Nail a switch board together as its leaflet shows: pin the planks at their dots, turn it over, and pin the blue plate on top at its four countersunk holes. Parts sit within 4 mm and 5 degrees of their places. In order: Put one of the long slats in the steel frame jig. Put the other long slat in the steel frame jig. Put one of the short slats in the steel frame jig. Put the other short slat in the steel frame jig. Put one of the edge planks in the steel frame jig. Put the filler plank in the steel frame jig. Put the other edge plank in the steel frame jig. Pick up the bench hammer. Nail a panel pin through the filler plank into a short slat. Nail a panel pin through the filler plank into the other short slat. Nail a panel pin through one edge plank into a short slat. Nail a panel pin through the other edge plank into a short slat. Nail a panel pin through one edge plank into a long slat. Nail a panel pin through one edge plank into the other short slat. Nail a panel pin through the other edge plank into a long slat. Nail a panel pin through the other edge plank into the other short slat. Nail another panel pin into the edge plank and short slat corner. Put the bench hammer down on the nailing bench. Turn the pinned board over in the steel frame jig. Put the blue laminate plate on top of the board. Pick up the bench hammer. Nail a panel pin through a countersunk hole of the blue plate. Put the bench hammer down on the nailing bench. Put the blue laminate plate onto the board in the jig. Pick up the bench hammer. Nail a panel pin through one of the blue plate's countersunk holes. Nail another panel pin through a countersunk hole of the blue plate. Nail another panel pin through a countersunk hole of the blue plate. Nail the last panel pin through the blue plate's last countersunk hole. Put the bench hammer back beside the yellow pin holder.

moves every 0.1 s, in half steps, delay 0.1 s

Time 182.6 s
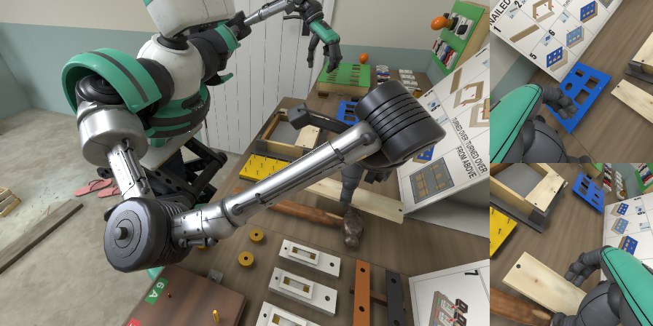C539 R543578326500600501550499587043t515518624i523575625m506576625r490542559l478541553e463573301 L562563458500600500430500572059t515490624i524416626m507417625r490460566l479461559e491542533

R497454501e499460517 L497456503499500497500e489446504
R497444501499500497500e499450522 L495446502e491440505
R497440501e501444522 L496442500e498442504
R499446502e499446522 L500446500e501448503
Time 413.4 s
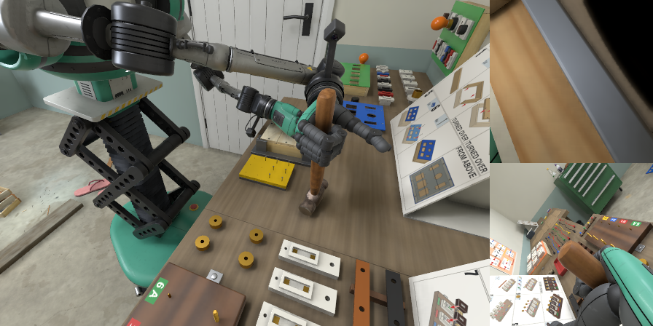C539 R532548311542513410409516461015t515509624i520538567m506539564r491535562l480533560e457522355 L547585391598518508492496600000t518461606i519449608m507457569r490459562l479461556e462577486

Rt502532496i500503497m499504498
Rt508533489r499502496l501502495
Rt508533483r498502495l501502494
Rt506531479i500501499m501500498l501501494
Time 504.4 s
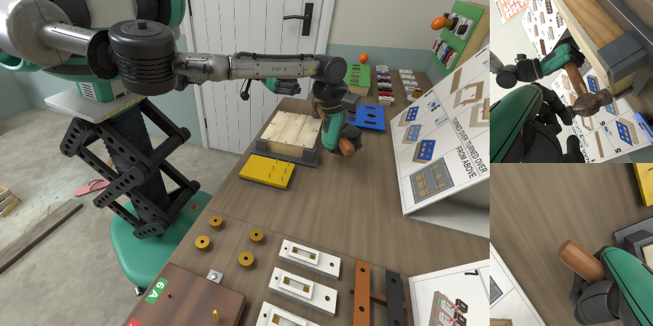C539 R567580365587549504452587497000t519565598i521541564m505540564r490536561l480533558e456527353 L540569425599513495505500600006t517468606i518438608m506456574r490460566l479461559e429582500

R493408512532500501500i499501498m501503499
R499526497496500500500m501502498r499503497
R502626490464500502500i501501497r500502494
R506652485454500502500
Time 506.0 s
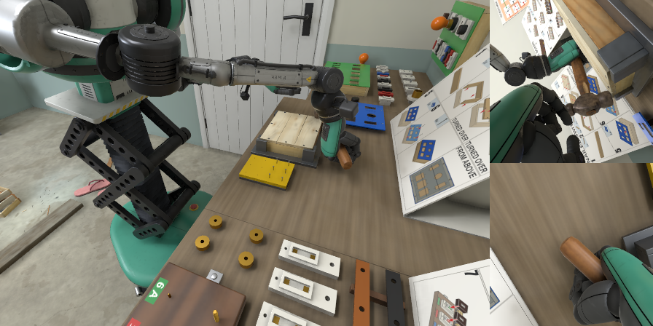C539 R567590364587549500452587488000t520565598i521543564m506540565r490536562l481529556e457529357 L540568425599513495505500600006t517468606i518438608m506456574r490460566l479461559e429582500

R494364513542502499500i499499497m500502497r499502495l500503493e491450431
R495346515548500499500e492446444
R495400511
R498512499499498502500
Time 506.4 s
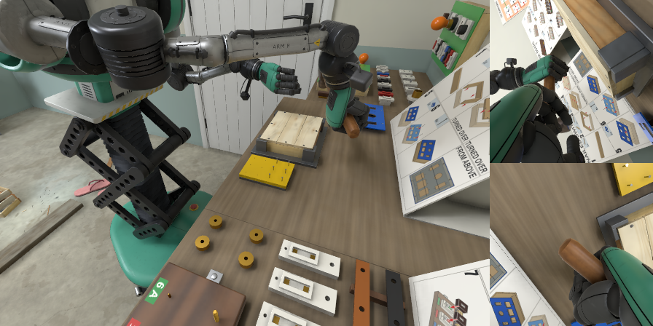C539 R567565367588546512452587511000t519565598i520542563m506540564r489537561l480531556e455522347 L540569425599513495505500600006t517468606i518438608m506456574r490460566l479461559e429581500

R502604490471500502500
R506636487458500501500
R506636487459500499500
R499566493480500500500
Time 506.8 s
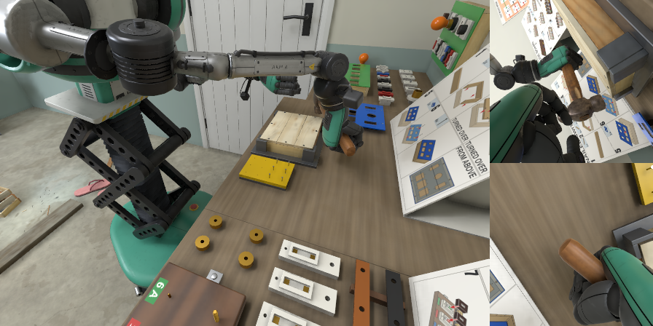C539 R568585364587549502452587492000t519565598i520542563m506540564r489536561l480531556e456527352 L540569425599513495505500600006t517468606i518438608m506456574r490460566l479461559e429582500

R492468503513500501500i501500500m500499500r501502497
R494394508532502501500i501499499m499499499r501503496e494456434
R496364514542500499500i501499499r501503495l501502494
R495354517546500498500i500499498m499501498
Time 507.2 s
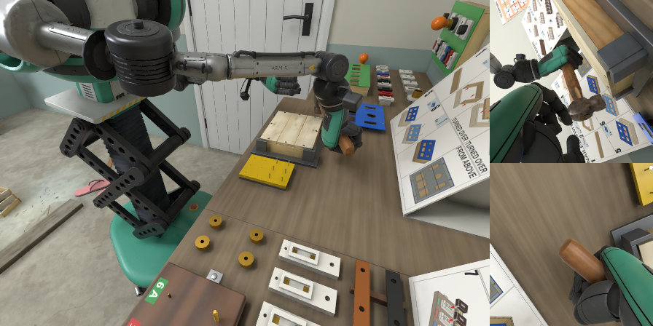C539 R567579365587548506451587500000t519565598i521542564m505539564r491536561l481530555e456527351 L540569425599513495505500600006t517468606i518438608m506456574r490460566l479461559e429582500

R493408510i500499497r500502494
R497484501508500501500i499499497m500502498r500502493
R501528507498516504500
R506518522505540502500
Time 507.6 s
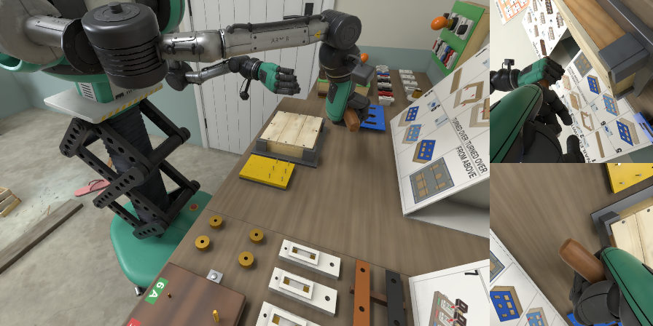C539 R566567367588547512452587511000t519565598i521541563m505540564r491536560l481530555e455521345 L539568425599513495505500600006t517468606i518438608m506456574r490460566l479461559e429582500

R506498537513556499500i500501500m501501500r499503498
R505494539515560500500
R503494532513552499500i500501499m502501499r498503498
R503496523511540500500
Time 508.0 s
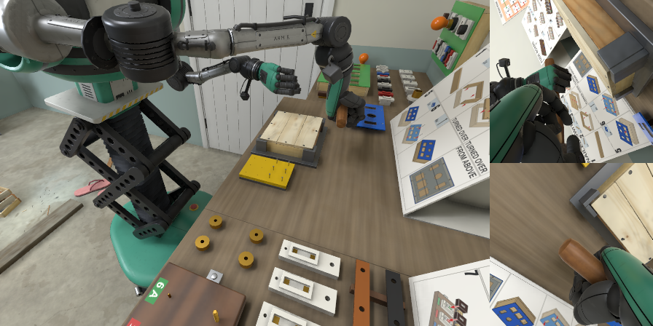C539 R568568372586547481460586532000t519565598i521542564m505540564r490536561l481530555e457522353 L540569425599513495505500600006t517468606i518438608m506456574r490460566l479461559e429582500

R501496513509524500500i500501498m501502498r499502496
Ri500501497r500502495
R497496501
hold
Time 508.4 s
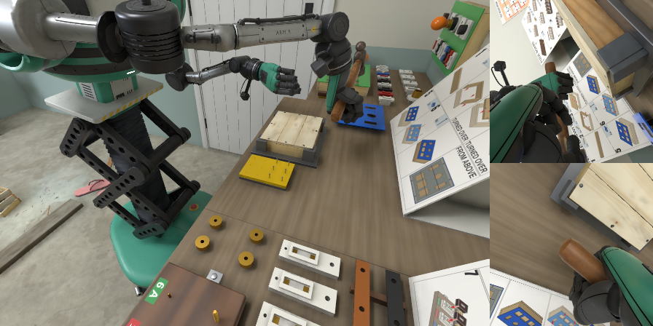C539 R568568374583547470466585539000t519565598i521542563m506540564r490536561l481530555e459521360 L540569425599513495505500600006t517468606i518438608m506456574r490460566l479461559e429582500

hold
hold
Le518488530
Le532478551
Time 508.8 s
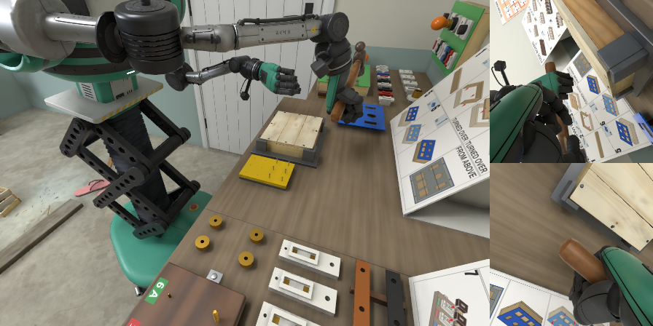C539 R568568374583547470466585539000t519565598i521542563m506540564r490536561l481530555e459521359 L540569425599513495505500600006t517468606i518438608m506456574r490460566l479461559e429582500

Le538470558
Le537470551
Le536468546
Le535468544
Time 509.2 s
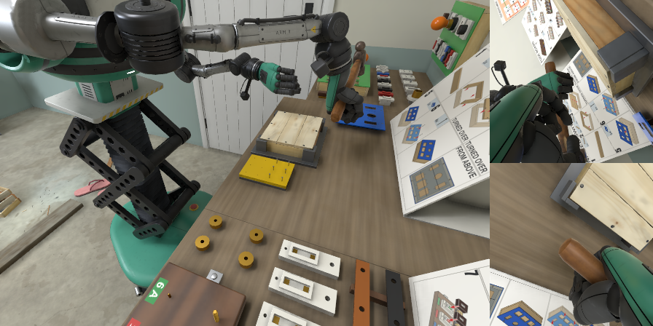C539 R568568374583547470466585539000t519565598i521542563m506540564r490536561l481530555e459521359 L540569425599513495505500600006t517468606i518438608m506456574r490460566l479461559e436577510

Le537466540
Le538464538
Le539462537
Le538460534
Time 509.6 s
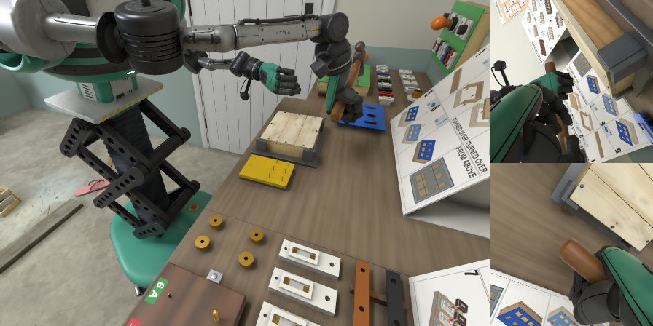C539 R568568374583547470465585539000t519565598i521542563m506540564r490536561l481530555e459521359 L540569425599513495505500600006t517468606i518438608m506456574r490460566l479461559e443570518

Le541458531
Le542454529
L500498500e543450527
Le544446524
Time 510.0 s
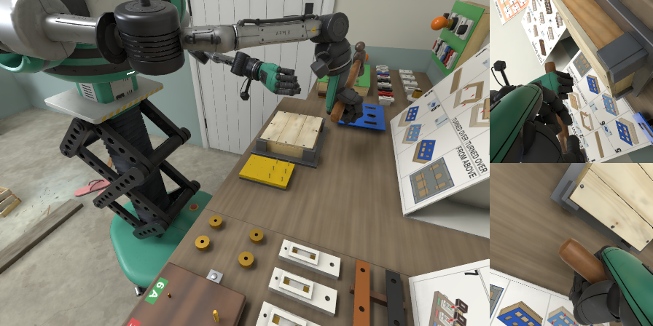C539 R568568374583547470465585539000t519565598i521542563m506540564r490536561l481530555e459521359 L540569425599513495505500600006t517468606i518438608m506456574r490460566l479461559e451562525

Le545444522
Le545444517
L498498499e545444513
Li500502500e542446509
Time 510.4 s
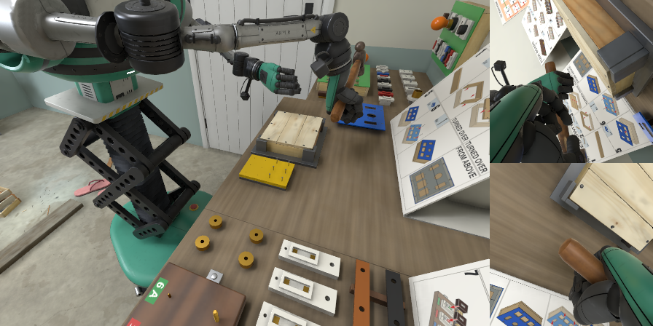C539 R568568374583547470465585539000t519565598i521542563m506540564r490536561l481530555e459521359 L540569425599513495505500600006t517468606i518438608m506456574r490460566l479461559e460551529

R495496496 L492500483500498500500i500502499e533482490
R490496489504498502500 L485502459500492500500t501498499i501503498m500500498r500500499l500500499e523530467
R485498480503496503500 L477504429500488500500t500498500i500501500m499500500r500500501l500500501
R479498473502496505500 L472506409500484500500t500498500i500502500m500500499r500500499l501500500
